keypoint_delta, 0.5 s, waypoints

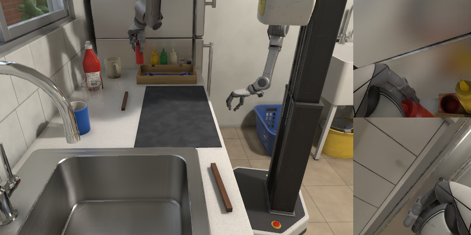R 347 738 1495, -26 97 5, -95 -26 17, 15, tips 16 35 135, 25 66 135, 7 66 135, -11 66 131. L -193 352 1399, 0 100 0, 59 0 -81, 33, tips 14 -25 134, 25 -74 136, 6 -74 135, -12 -46 60. Base. Camera 1400, 0 47 88, 100 0 0

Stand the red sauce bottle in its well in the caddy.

R500500500504502500496499501t500500500m500500500r500499500 L523507556491501513508501489t500478494i498512497m500511496 B500500500
